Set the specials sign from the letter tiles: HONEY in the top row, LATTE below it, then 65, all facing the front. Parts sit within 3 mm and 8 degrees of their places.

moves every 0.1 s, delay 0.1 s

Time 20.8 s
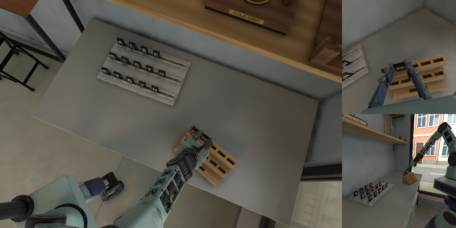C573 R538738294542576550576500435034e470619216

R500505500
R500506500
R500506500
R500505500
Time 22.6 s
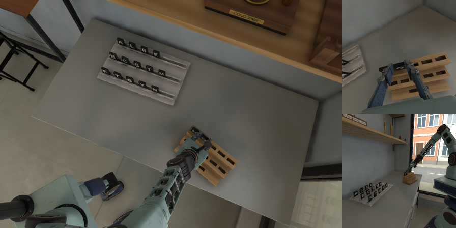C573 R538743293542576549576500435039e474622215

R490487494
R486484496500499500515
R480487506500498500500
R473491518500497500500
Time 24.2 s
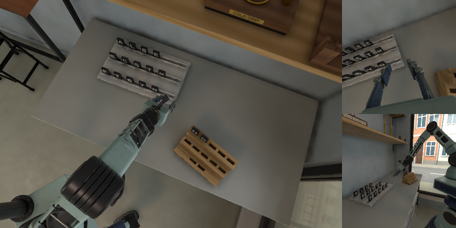C573 R496745340529576558589500455054e462621250

R476518538500495500500e494519533
R478519535500496500500e493519530
R483518528e495518525
R487517521500499500500e497516520
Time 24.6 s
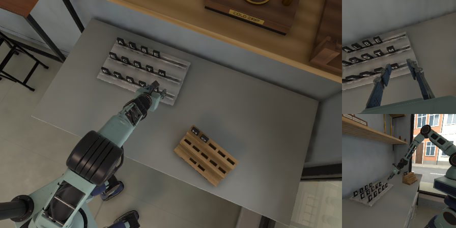C573 R486753357524576560592500462053e459629264

R493512512e500512512
R497509505e502508506
R499505501e502505502
R500502501e502503500
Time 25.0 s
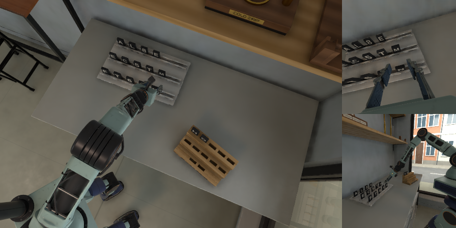C573 R482759363524577560593500463054e458634270

R500501500e501501500
Re501500500
hold
hold
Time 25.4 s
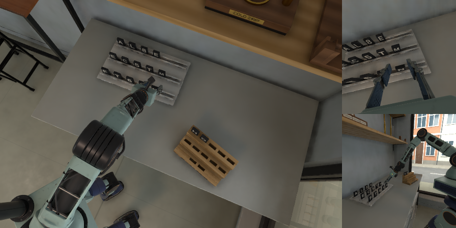C573 R482760363524576560593500463054e459635270

R500504500
R499508500
R499512501
R500513501
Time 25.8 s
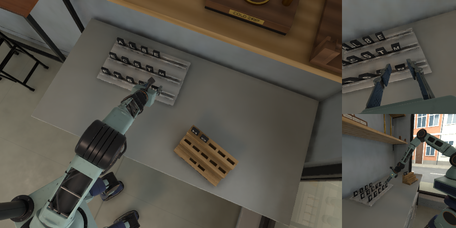C573 R482762363524576560593501463053e460636271

R500510500
R500507500
hold
hold
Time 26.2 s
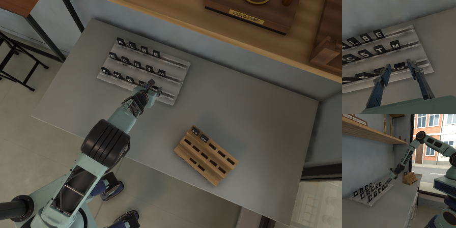C573 R482766363524576560593500463053e461640272

R500500499500500500472
hold
hold
hold
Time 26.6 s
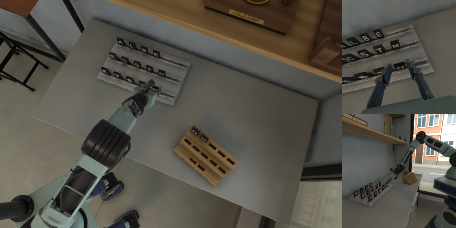C573 R482766363524576560593500463042e462640272

hold
hold
hold
hold
